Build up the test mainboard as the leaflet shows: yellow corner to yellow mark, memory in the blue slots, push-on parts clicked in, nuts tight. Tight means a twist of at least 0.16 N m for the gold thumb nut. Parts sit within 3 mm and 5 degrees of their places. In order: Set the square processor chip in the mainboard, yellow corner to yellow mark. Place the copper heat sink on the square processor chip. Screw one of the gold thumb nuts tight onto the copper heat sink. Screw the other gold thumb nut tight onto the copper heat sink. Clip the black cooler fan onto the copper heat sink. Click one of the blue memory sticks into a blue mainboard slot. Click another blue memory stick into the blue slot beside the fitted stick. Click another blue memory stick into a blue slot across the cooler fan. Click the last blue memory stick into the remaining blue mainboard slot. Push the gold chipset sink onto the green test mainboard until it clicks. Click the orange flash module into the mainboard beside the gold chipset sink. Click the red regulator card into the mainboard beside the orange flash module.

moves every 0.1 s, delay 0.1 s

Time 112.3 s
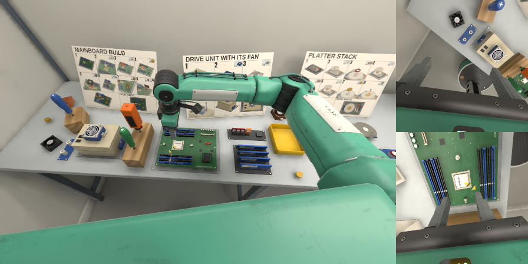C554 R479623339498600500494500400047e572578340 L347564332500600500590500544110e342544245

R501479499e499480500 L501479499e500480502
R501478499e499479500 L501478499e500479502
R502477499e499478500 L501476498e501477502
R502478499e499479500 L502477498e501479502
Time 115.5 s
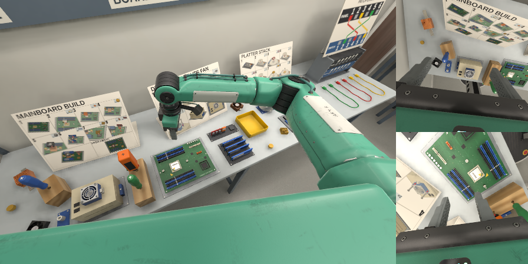C554 R479625339499600500494499400047e573577339 L348566332500600500590500544110e343542243

hold
hold
hold
hold
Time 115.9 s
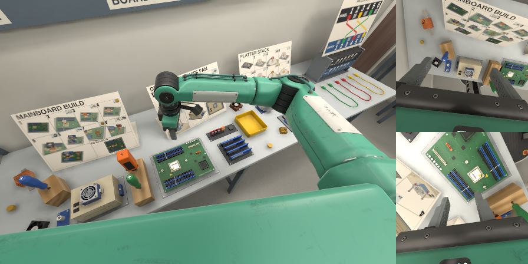C554 R479625339498600500494500400047e571577340 L347566332500600500590500544110e341543244

hold
hold
hold
hold
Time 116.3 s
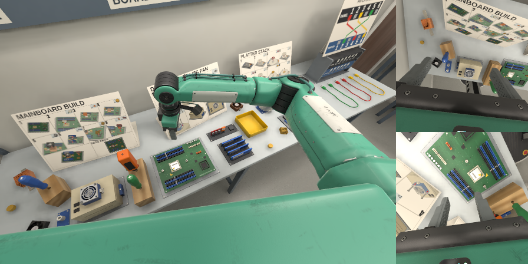C554 R479625339499600500494500400047e572577340 L347566332500600500590500544110e342543244

R512502499500494500495 L496506497500493500462
R524506500500488500500 L489514494500484500500
R540510501500481500500 L483523491500474500500
R552513501501474500500 L479529488500466501500
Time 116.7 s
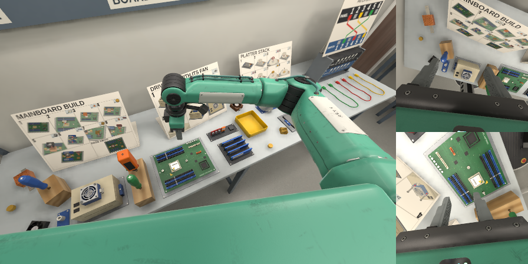C554 R486627339499600500506500400042e577577339 L344570330500600500581500558074e342544242

R558515501501471500500 L476532487500462501500
R560515501500470499500 L475533487500461500500
R560515501500469499500 L474535487500460500500
R559515501500469499500 L474535487500460501500
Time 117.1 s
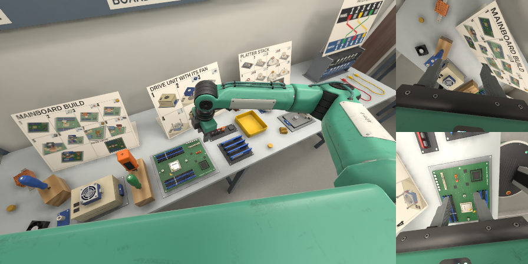C554 R510633340499600500548501412042e600578333 L332585325500600500537500593072e340549235

R559515502500470499500e551491473 L475535487500461501500
R560515502500470500500 L476535488500461501500
R560516502500469500500 L476536488500461501500
R560516501500469499500 L478536489500461501500
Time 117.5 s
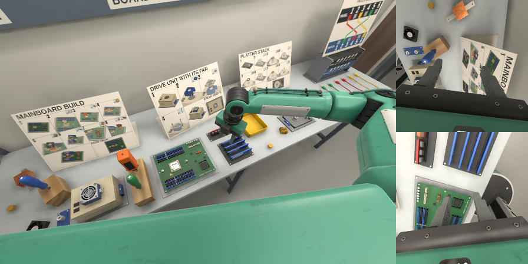C554 R536640341499600500582501442042e623575321 L321601321500600499478501598072e339552230

R558515501501470499500 L478537489501461500500
R554514501501472500500 L478538489501460500500
R542510501500478500500 L480539490500460501500
R528507501500485499500 L482539491500461501500e499502506
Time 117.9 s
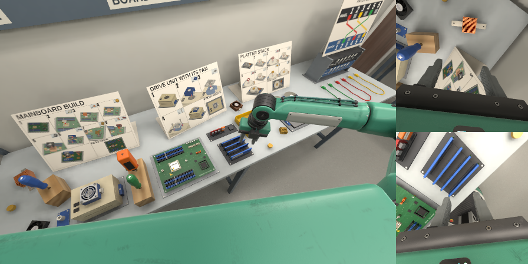C554 R559647342499600500598501481042e640571305 L311618316501600500427500568072e339555228

R514504501 L482540492500461501500e499502508
R505501500500498500500 L483541492500461501500e500504510
L485542493500461501500e501506512
L488541493501461501500
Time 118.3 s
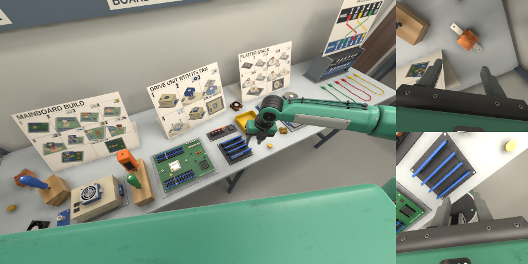C554 R565648343500600500600500491042e644570300 L303637313500600499401500516072e339556230

L490542494501461501500
L492542495501461501500
L494542496500462500500
L496540497500464500500
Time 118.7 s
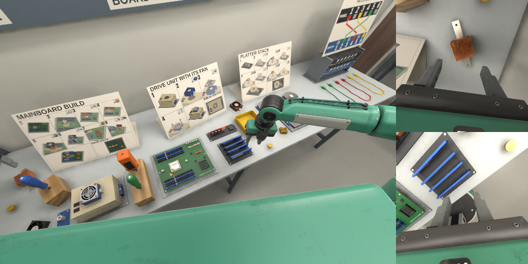C554 R564648343500600500600500491042e644570300 L298656311500600500409500458072e340560236

L498531498500471501500
L500520499500480501500
L501509499501490501500
hold
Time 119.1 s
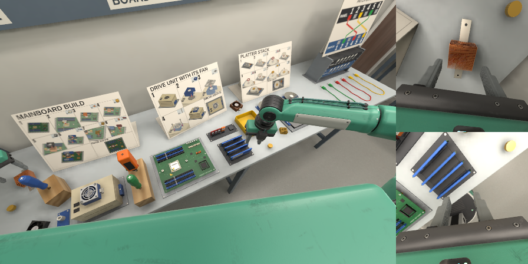C554 R564648342500600500600500491042e644570300 L297668310500600500431500427072e341566243

hold
hold
hold
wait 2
L501498500
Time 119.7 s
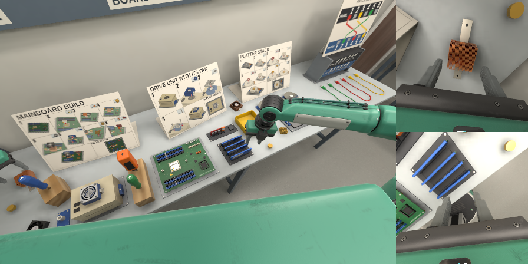C554 R564648343500600500600500491042e644570300 L297669311500600500432500427072e341566243

hold
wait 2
L505509497
L507519496
L506523497e503508514
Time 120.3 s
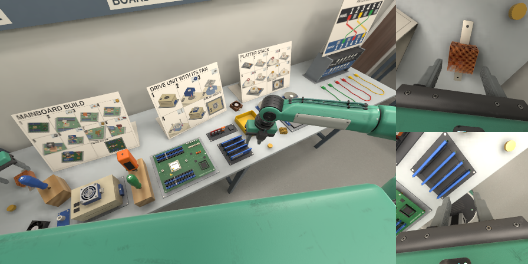C554 R564648343500600500600500491042e643570300 L298673310500600500432500427072e341567244

L503521498e504508514
L501511499500500500500e503508509
L501503498
hold
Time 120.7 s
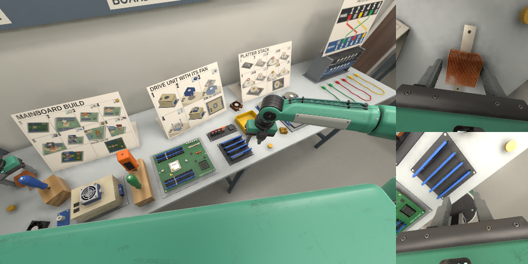C554 R564648342500600500600500491042e644570300 L299679310500600500432500427072e342570247

hold
L502498499500500500460
L501499500500500500460
L501499499500500500460
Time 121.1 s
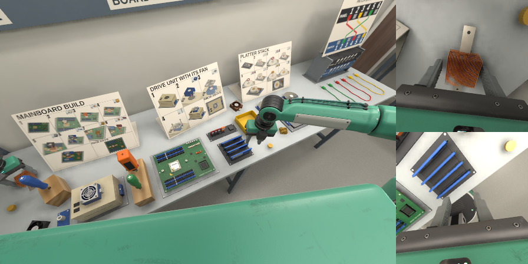C554 R564648343500600500600500491042e644570300 L299679310500600500432500427059e342570247

L501499500500500500460
L501499499500500500490
L501499499500500500490
L501499499500500500490
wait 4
